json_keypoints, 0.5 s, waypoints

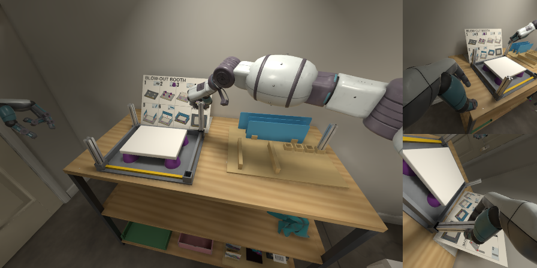R 925 -115 191, 55 -18 -81, 31 95 1, 8, tips 21 37 153, 24 76 155, 9 56 78. L 824 522 189, -28 -50 -82, -87 49 0, 25, tips 22 -26 154, 22 -90 155, 9 -54 93. Base. Head -9 36. Camera 233 -13 533, 80 -12 -59, -15 -99 0
{"right": {"points": [858.9, -93.4, 288.5, 920.7, -128.2, 190.6, 929.6, -101.4, 190.8], "thumb": [21.4, 37.3, 153.0], "index": [23.6, 75.7, 155.2], "middle": [8.7, 56.1, 78.5]}, "left": {"points": [857.0, 581.2, 287.6, 804.0, 532.8, 188.7, 843.5, 510.8, 188.7], "thumb": [21.6, -26.3, 153.5], "index": [22.0, -89.6, 154.8], "middle": [8.8, -54.4, 92.9]}, "base": [0.0, 0.0, 0.000], "head": [-0.150, 0.629]}

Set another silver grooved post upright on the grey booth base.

{"right": {"points": [858.3, -94.5, 275.3, 921.2, -125.0, 177.2, 927.7, -106.1, 177.6], "thumb": [22.6, 52.5, 149.0], "index": [25.8, 60.5, 150.5], "middle": [8.7, 56.1, 78.4]}, "left": {"points": [856.9, 581.1, 287.8, 803.8, 532.8, 189.0, 843.5, 510.6, 188.9], "thumb": [21.4, -26.4, 153.5], "index": [21.8, -89.6, 154.8], "middle": [8.3, -54.5, 92.9]}, "base": [-0.1, 0.0, 0.000], "head": [-0.153, 0.629]}
